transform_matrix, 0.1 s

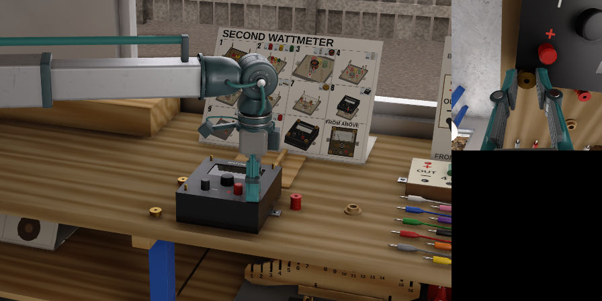R 912 371 86, 0 0 -100, -11 99 0, 22. Base. Camera 1167 -916 702, -22 90 -38, 97 24 1
matrix: -0.994 -0.108 -0.003 0.912 -0.108 0.994 0.000 0.371 0.003 0.000 -1.000 0.086; gripper: 0.022
base: 0.000 0.000 0.000

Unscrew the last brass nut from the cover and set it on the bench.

matrix: -0.974 -0.226 -0.002 0.912 -0.226 0.974 0.000 0.371 0.002 0.000 -1.000 0.090; gripper: 0.013
